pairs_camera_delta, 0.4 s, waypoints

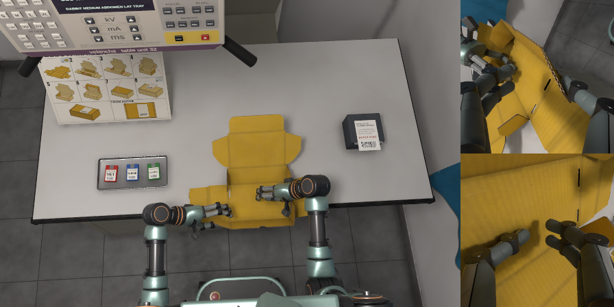R 119 152 1441, -59 23 77, -80 -28 -53, 19, tips 0 -18 144, 12 18 147, -12 18 146. L -27 215 1378, 84 14 53, -49 62 62, 60, tips 0 40 145, 12 -38 147, -12 -37 146. Base. Camera 2234, 1 -33 -94

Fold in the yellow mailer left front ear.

R: position x=+1 y=+2 z=+5 rotation rx=-0.4 ry=+0.1 rz=+0.0 grip=+18 thumb thumb_x=+0 thumb_y=-17 thumb_z=+5 index index_x=+0 index_y=+0 index_z=+0 middle middle_x=+0 middle_y=+0 middle_z=+0 | L: position x=+38 y=-38 z=-1 rotation rx=-0.1 ry=+1.4 rz=-0.5 grip=-1 thumb thumb_x=+0 thumb_y=-1 thumb_z=+0 index index_x=+0 index_y=+0 index_z=+0 middle middle_x=+0 middle_y=+0 middle_z=+0 | base forward=+0 left=+0 turn_left=+0.0
